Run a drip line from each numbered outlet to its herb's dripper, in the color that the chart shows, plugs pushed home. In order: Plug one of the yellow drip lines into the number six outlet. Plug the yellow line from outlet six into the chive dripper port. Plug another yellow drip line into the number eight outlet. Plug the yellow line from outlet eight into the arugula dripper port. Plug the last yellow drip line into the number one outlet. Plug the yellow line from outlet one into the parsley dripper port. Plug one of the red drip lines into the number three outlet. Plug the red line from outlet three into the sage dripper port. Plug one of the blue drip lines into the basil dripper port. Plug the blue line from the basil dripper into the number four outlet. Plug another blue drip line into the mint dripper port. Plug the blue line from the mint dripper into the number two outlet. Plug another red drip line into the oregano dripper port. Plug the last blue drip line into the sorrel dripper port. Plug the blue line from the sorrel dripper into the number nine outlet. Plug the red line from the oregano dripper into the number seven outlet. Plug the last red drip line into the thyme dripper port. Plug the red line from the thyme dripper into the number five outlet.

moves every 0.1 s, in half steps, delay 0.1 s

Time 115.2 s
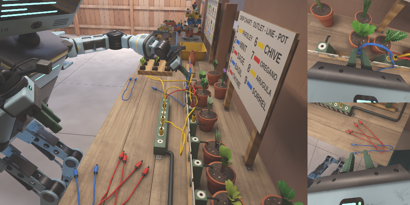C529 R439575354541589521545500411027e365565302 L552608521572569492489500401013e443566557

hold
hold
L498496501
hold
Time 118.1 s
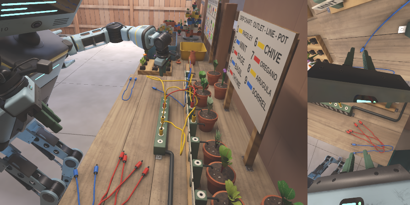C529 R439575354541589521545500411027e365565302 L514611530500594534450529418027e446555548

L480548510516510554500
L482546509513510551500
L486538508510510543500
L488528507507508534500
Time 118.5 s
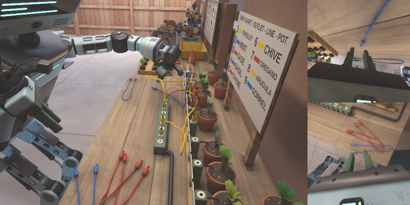C529 R439575354541589520545500411027e365565302 L509621533467583545434514426027e455565530

L492522507506504526500
L494516507505502518500
L494510500502502510500e499542430
L496502501501502504500e499524464
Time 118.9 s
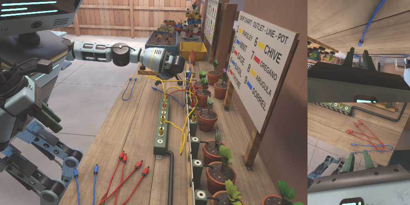C529 R439575354541589520545500411027e365565302 L507627534452573549429502429027e457577511

L500500500e499508487
hold
hold
L498508505e502482544
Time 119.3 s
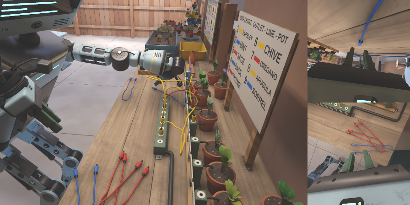C529 R439575354541589521545500411027e365565302 L507627534452572550429501430027e457580506

L491516510500502500500e503468580
L488516513e499472569
L485524512500502500500e496488546
L485534512500502500500e495500538
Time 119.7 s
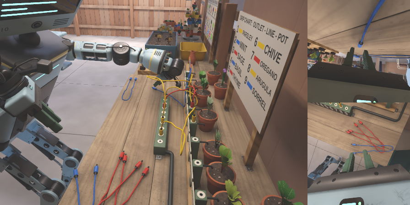C529 R439575354541589521545500411027e365565302 L505630536452571551428501431027e457575518

L487538511
L494528507
L498516501
hold
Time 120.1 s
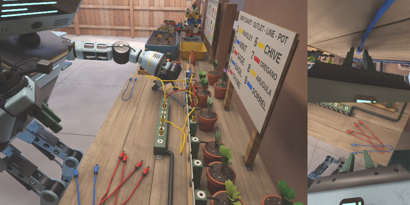C529 R439575354541589521545500411027e365565302 L503637538452571552427501431027e456577523

hold
L502506499
L502506499498500501473
hold
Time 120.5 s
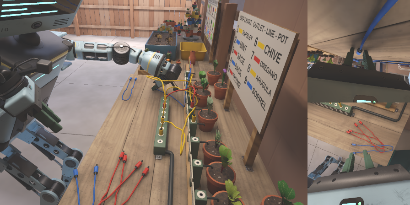C529 R439575354541589521545500411027e365565302 L503637538452571552427501431027e456577523

hold
hold
hold
hold
L501496502501502497500
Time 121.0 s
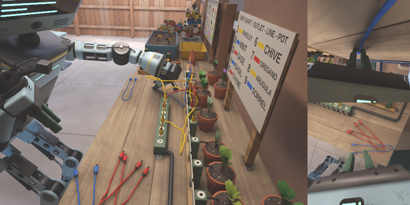C529 R439575354541589521545500411027e365565302 L503637537452571551427500431013e456577522

L500482500500500496500
L500460489498498488500
L499444475497496480500
L496438455494494468500
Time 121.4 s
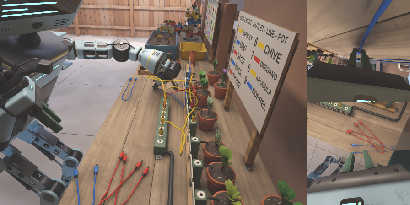C529 R439575354541589521545500411027e365565302 L503633536455574551428504431013e455572528

L495442438490490457500e476430561
L496450422487488449500e474438550
L493462409484486446500e480454538
L494474400482486447500e481466529
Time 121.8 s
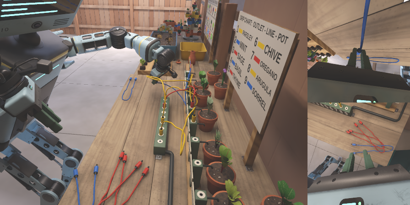C529 R439575354541589521545500411027e365565302 L502620523478587544436521426013e451558540

L495480397480486448500e486474518
L494482395476486447500
L493482393472486449500
L494478395469486452500
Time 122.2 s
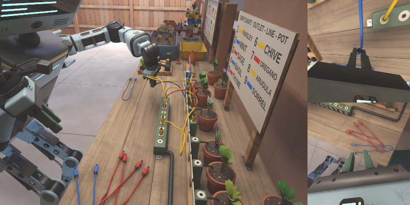C529 R439575354541589521545500411027e365565302 L501615501512595530456532416013e448552544

L494480395467486453500e501488491
L494482395465486453500
L492482396464486456500
L498484400463488460500
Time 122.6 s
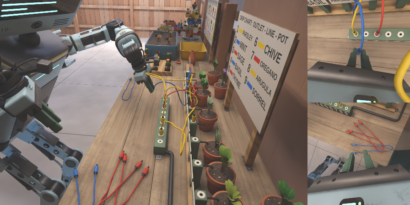C529 R439575354541589521545500411027e365565302 L499610478545589511477523406013e448550542

L510490408465492464500e516514468
L529504429472494472500e516520468
L545522451482496481500e517530466
L554534473490498491500e513530473
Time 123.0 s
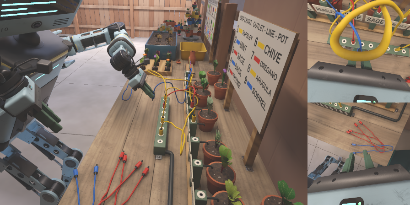C529 R439575354541589521545500411027e365565302 L502609458566575495488504401013e452553535

L553538488
L538532498
L519520499
L509510501
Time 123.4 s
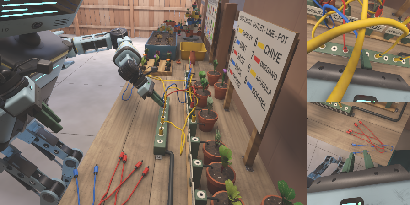C529 R439575354541589521545500411027e365565302 L512616454569572492489500401013e454560530

hold
L503502501
hold
hold
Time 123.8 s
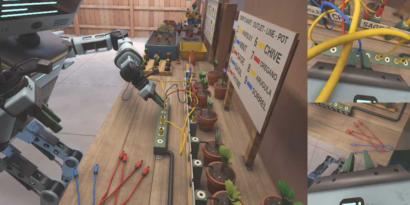C529 R439575354541589521545500411027e365565302 L514617454569572492489500401013e454561530

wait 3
L500506500499500498500
L500512500500500494500
L501518502
L501522502499500496500
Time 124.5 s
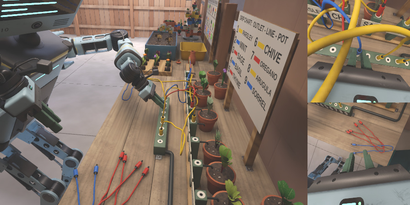C529 R439575354541589521545500411027e365565302 L514619454571570492489500401013e454562530

L503522501
L503522501
L504528499
L504532499e503508490
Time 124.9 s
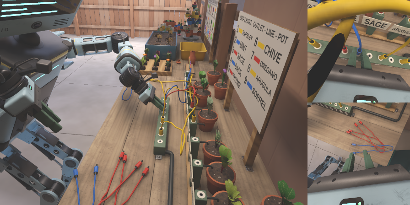C529 R439575354541589521545500411027e365565302 L514623454572568492489500401013e455565530

L502534499e503508490
L502534499e502516495
L503528501e501512497
hold
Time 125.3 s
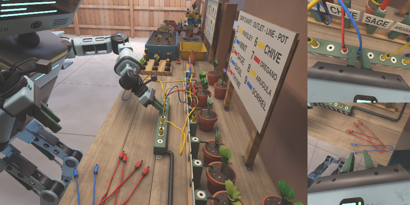C529 R439575354541589521545500411027e365565302 L514625454574567492489500401012e455566529

L502516499
L500508500
L498498501
L498492501
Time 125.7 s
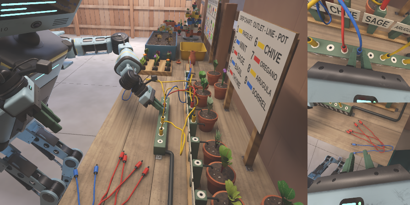C529 R439575354541589521545500411027e365565302 L514625454573568492489500401013e455565529

L497490499
hold
hold
L497490499500500500511
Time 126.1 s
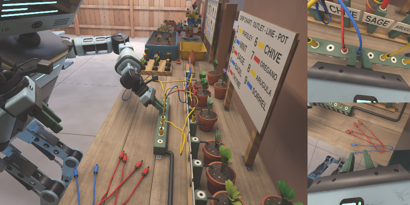C529 R439575354541589521545500411027e365565302 L514625454572569492489500401013e455565529

hold
L496494501
hold
L498498501
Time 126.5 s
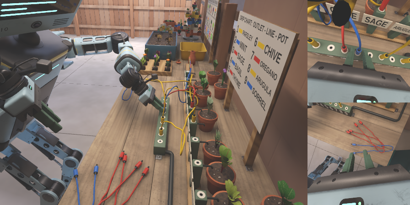C529 R439575354541589521545500411027e365565302 L514623454572569492489500401024e455564530

L490490502
L477478502
L465464503
L454452509504500500500e492464518
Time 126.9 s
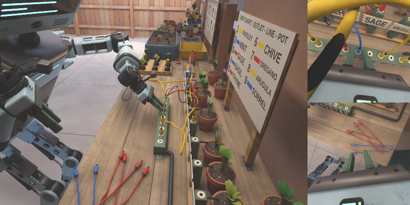C529 R439575354541589521545500411027e365565302 L511621455572569492489500401024e454563531

L446444521509502501500e486452525
L446452538517506504500e482456532
L452468559527510509500e478460538
L461484577537514512500e475462542
